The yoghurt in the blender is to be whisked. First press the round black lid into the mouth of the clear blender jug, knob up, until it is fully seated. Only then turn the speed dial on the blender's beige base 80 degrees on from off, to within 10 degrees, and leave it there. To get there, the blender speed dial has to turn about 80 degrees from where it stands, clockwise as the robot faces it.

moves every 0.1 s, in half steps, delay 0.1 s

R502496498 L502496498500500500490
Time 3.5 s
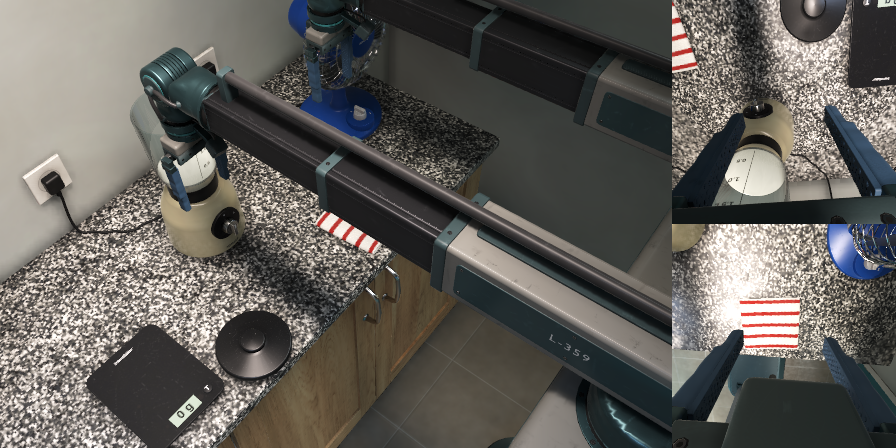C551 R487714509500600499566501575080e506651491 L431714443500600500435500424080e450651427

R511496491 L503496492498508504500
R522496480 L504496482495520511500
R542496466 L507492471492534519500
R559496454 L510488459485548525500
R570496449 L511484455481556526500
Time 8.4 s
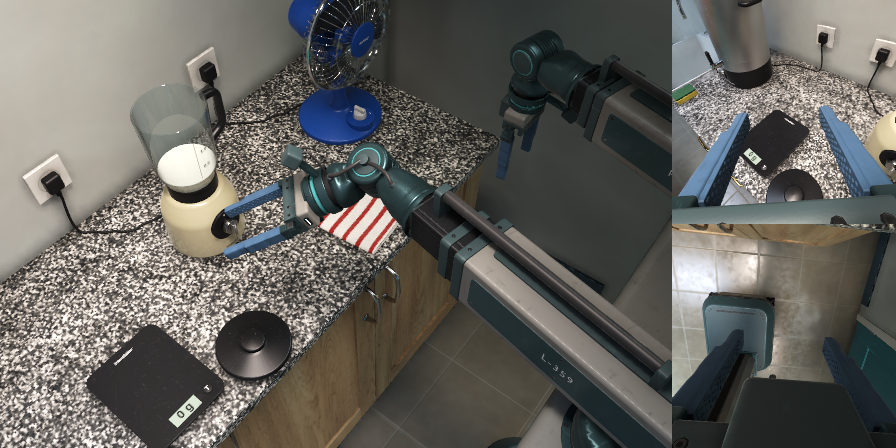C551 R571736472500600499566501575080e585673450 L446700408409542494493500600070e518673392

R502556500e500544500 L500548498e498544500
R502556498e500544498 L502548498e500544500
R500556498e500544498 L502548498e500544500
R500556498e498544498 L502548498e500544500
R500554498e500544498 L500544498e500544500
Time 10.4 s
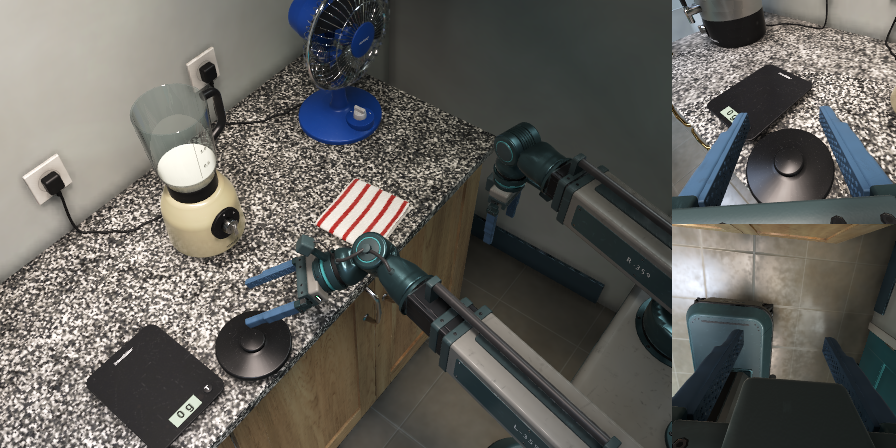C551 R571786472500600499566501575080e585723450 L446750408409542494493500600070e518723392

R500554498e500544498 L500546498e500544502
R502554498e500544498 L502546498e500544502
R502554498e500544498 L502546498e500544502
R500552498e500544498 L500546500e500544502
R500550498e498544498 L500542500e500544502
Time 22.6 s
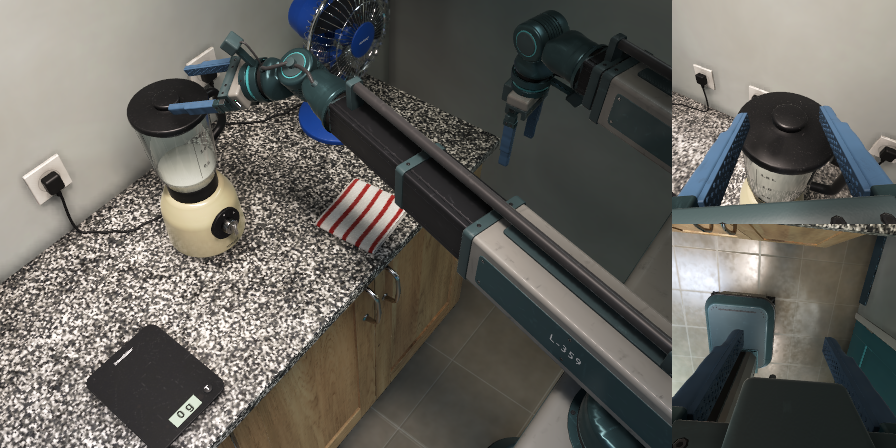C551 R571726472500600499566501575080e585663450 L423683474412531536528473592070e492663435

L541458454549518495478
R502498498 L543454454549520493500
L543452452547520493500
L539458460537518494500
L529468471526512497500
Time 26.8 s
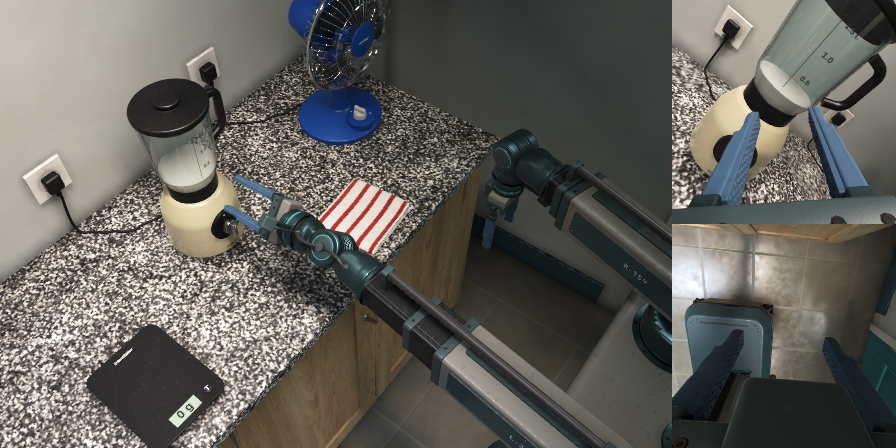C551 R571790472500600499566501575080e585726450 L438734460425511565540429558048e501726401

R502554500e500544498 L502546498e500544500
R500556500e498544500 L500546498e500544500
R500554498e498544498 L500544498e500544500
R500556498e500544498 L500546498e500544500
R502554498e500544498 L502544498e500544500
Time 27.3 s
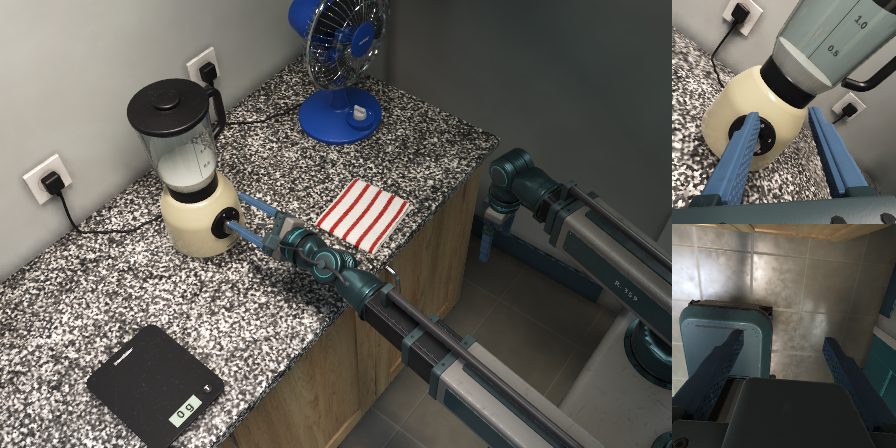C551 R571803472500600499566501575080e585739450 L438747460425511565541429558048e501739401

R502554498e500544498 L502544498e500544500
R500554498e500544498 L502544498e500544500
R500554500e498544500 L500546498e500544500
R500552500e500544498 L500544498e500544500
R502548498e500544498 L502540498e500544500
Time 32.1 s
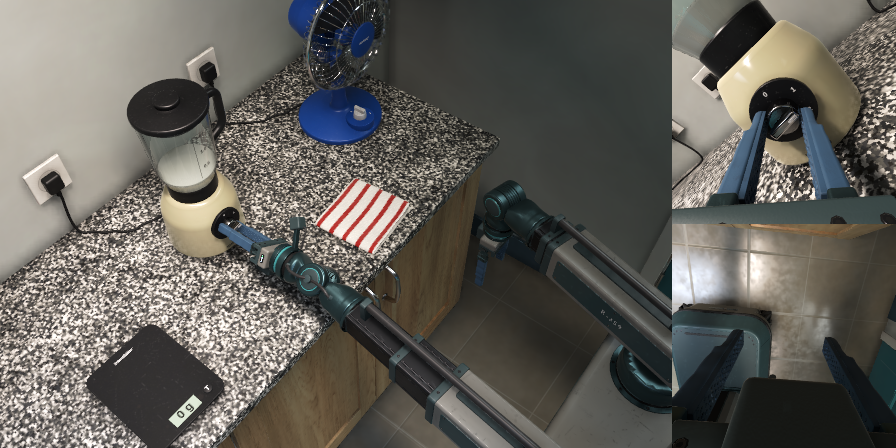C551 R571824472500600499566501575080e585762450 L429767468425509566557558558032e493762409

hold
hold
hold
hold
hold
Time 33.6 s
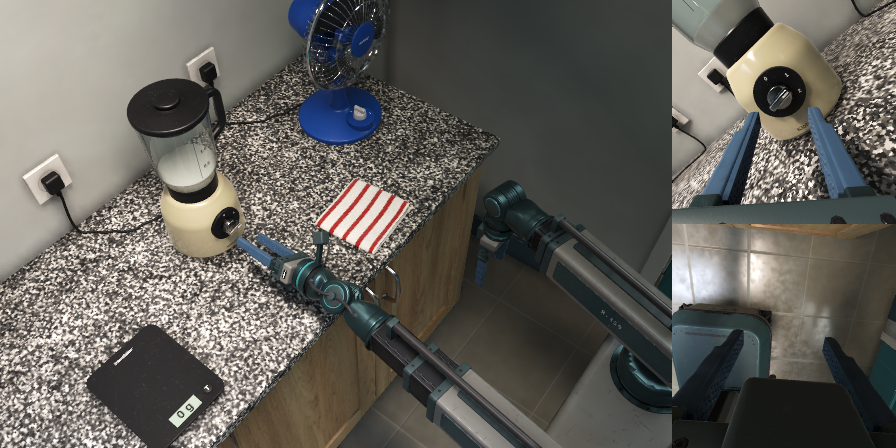C551 R571824472500600499566501575080e585762450 L442767457426509566558557558047e505762397

hold
hold
L500498500
hold
hold
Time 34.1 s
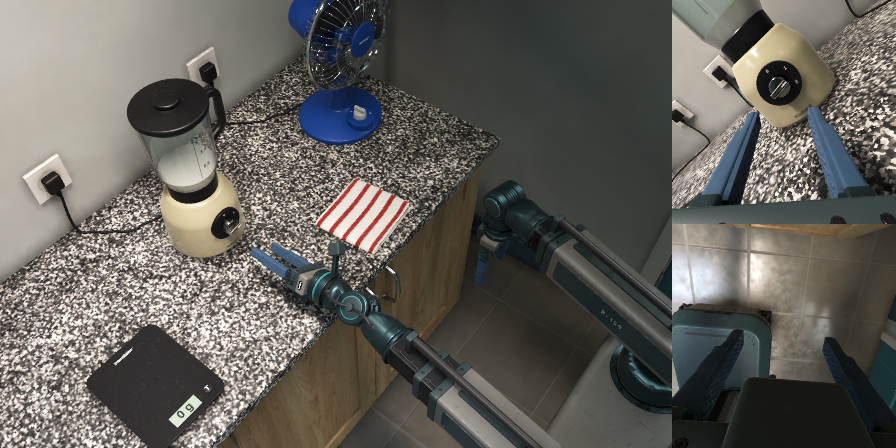C551 R571824472500600499566501575080e585762450 L448767452426509566558557558047e511762392

hold
hold
hold
hold
hold
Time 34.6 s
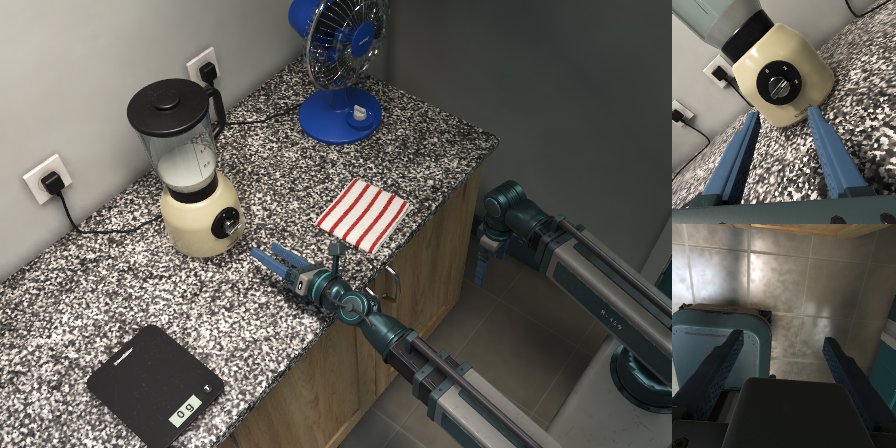C551 R571824472500600499566501575080e585762450 L448767452426509566558557558047e511762392

hold
hold
hold
hold
hold
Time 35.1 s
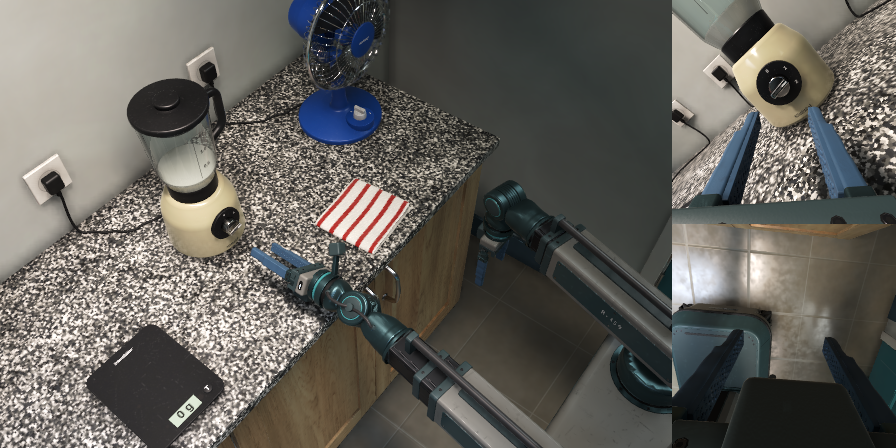C551 R571824472500600499566501575080e585762450 L448767452426509566558557558047e511762392

hold
hold
hold
hold
hold
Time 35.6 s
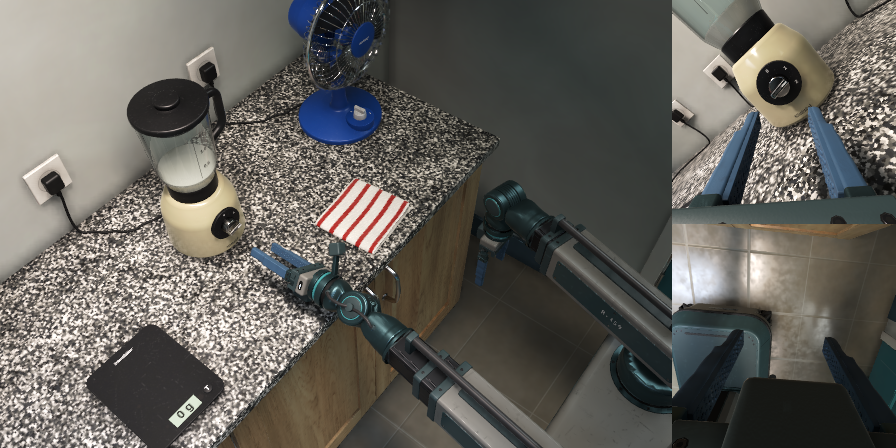C551 R571824472500600499566501575080e585762450 L448767452426509566558557558047e511762392

hold
hold
hold
hold
hold
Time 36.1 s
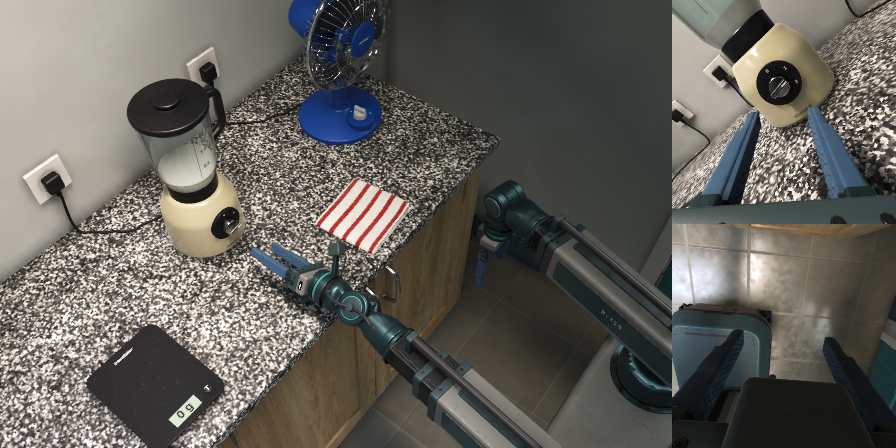C551 R571824472500600499566501575080e585762450 L448767452426509566558557558047e511762392

hold
hold
hold
hold
hold
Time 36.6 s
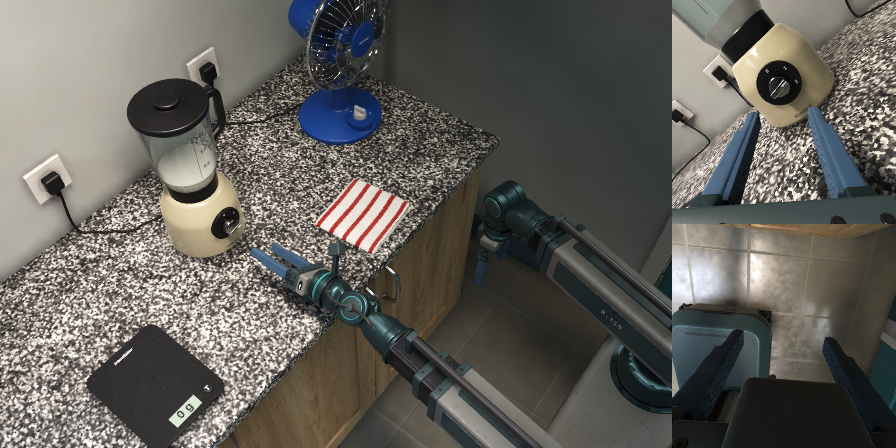C551 R571824472500600499566501575080e585762450 L448767452426509566558557558047e511762392

hold
hold
hold
hold
hold
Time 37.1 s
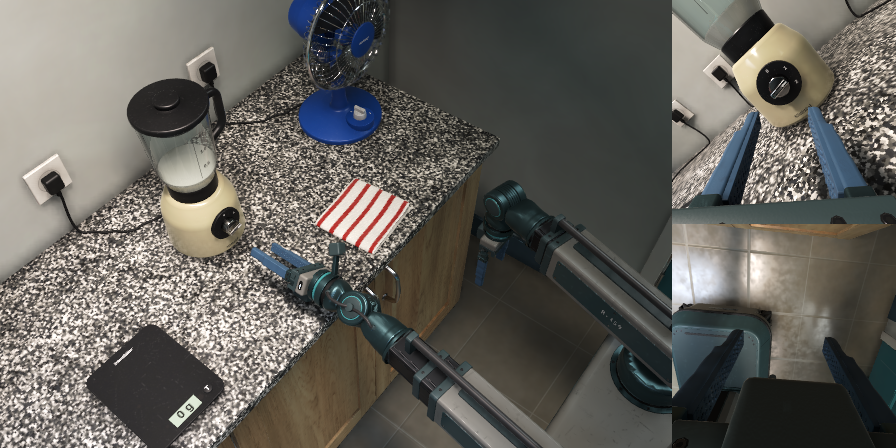C551 R571824472500600499566501575080e585762450 L448767452426509566558557558047e511762392

done
